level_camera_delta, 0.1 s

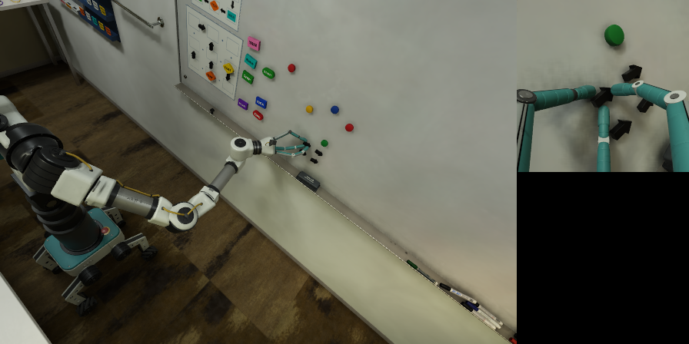R 358 790 762, 98 -4 21, 15 84 -52, 23, tips 0 -17 198, 16 9 200, -15 10 199. Base. Camera 1819, 15 79 59, 98 -19 0

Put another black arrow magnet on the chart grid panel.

R502501502500500500502t500497502i500501500m499498501 B500500500
